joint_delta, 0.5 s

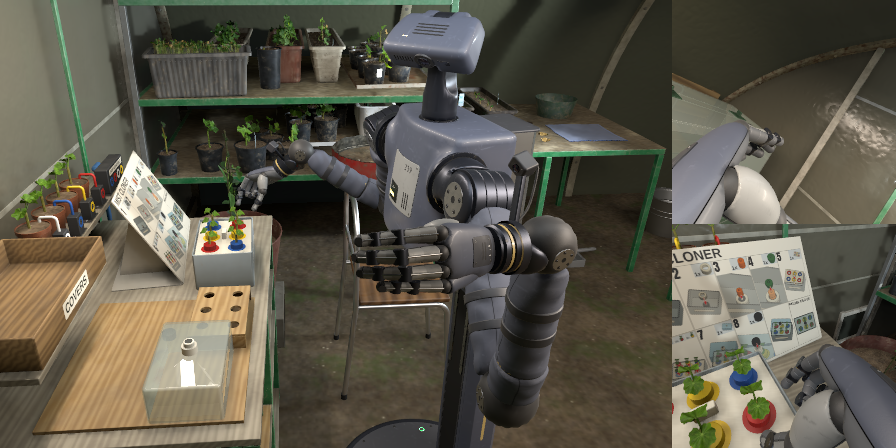R joints -21 27 47 125 42 -72 48, 397 -502 168, 48 33 -81, 58 -81 1, 32, tips 15 15 125, 15 80 127, 6 43 78, -10 40 66, -21 39 59. L joints 9 39 72 132 73 -79 61, 360 487 530, 86 -49 -13, -50 -79 -36, 96, tips 15 12 123, 21 -106 124, 4 -106 125, -13 -107 122, -28 -104 102. Torso joints 760. Base. Camera 564 1028 828, -25 -87 -43, -96 27 0

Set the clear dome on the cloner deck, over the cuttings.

R500500500500500500500564t500473498i508526497m500561547r500500500l500500501 B500500500
